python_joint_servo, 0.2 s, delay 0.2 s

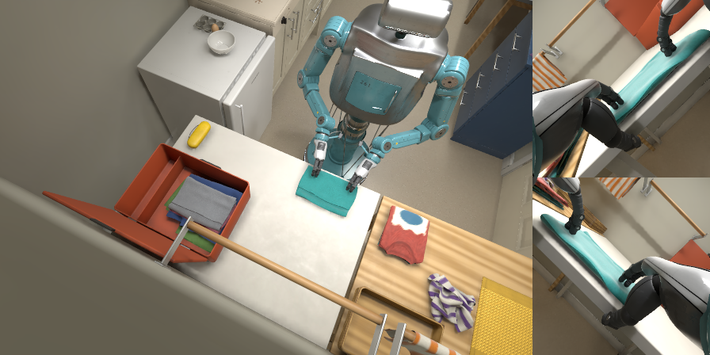R joints 3 17 -37 112 -29 -45 45, 462 -88 10, 45 8 -89, 87 16 46, 70, tips 15 4 124, 21 89 125, 4 89 125. L joints 6 20 -41 112 -30 -48 50, 460 90 9, 45 -8 -89, -88 15 -46, 70, tips 15 -4 124, 21 -89 125, 4 -89 125. Torso joints 317. Base. Camera 1129 -52 1278, -38 -17 -91, -44 90 2
right.servo_j([0.060, 0.295, -0.643, 1.947, -0.499, -0.783, 0.782])
right.gripper.move(0.070)
right.move_thumb(0.015, 0.004, 0.124)
right.move_index(0.021, 0.089, 0.125)
right.move_middle(0.004, 0.089, 0.125)
left.servo_j([0.103, 0.354, -0.712, 1.952, -0.519, -0.829, 0.879])
left.gripper.move(0.070)
left.move_thumb(0.015, -0.004, 0.124)
left.move_index(0.021, -0.089, 0.125)
left.move_middle(0.004, -0.089, 0.125)
torso.move(0.317)
base.move(0.000, 0.000, 0.000)

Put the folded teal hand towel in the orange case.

right.servo_j([-0.098, 0.226, -0.570, 1.878, -0.880, -0.519, 1.009])
left.servo_j([-0.060, 0.293, -0.637, 1.887, -0.894, -0.584, 1.097])
